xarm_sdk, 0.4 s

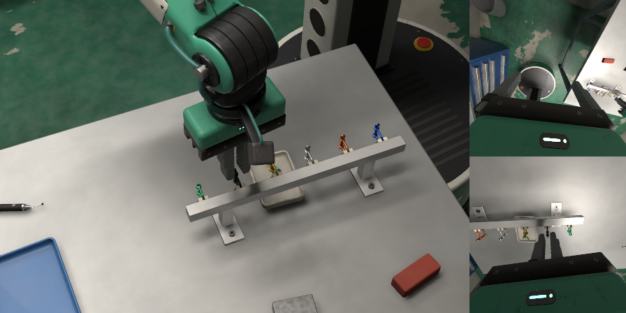R 387 -559 81, 1 -1 -100, 1 -100 1, 11. L 573 -73 322, 0 0 -100, 0 -100 0, 110. Camera 884 -813 887, -52 26 -82, 47 88 -1
right.set_servo_cartesian([387.0, -559.4, 80.5, 179.5, -0.3, 0.5])
right.set_gripper_position(89)
left.set_servo_cartesian([573.2, -72.8, 321.7, -179.9, 0.1, 0.0])
left.set_gripper_position(850)

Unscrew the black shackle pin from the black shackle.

right.set_servo_cartesian([387.2, -559.2, 79.9, 179.7, -0.2, -5.3])
left.set_servo_cartesian([573.5, -72.8, 321.4, -180.0, 0.1, 0.0])
